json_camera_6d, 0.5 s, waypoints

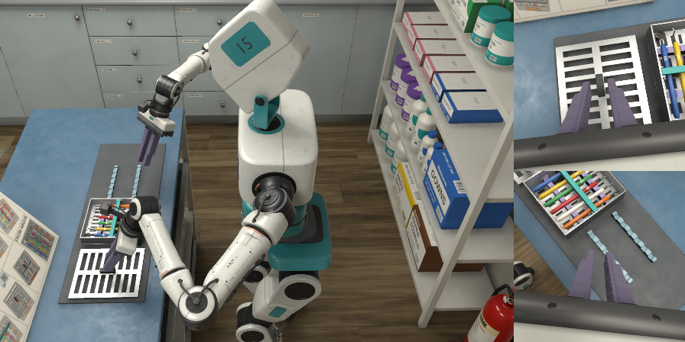R -368 -35 1716, -36 86 35, -71 -50 50, 18. L -416 256 1490, -51 63 59, -3 -70 72, 28. Base. Camera 1299, 2 -72 -70
{"right": {"position": [-0.368, -0.035, 1.716], "rotation": [-0.610, 0.070, -0.789, -0.707, -0.499, 0.501], "gripper": 0.018}, "left": {"position": [-0.416, 0.256, 1.490], "rotation": [-0.858, -0.348, -0.377, -0.032, -0.697, 0.716], "gripper": 0.028}, "base": [0.000, 0.000, 0.000]}

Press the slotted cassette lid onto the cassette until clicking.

{"right": {"position": [-0.324, -0.128, 1.780], "rotation": [-0.842, -0.184, -0.506, -0.265, -0.676, 0.687], "gripper": 0.018}, "left": {"position": [-0.417, 0.256, 1.490], "rotation": [-0.858, -0.349, -0.378, -0.032, -0.698, 0.716], "gripper": 0.028}, "base": [0.000, 0.000, 0.000]}
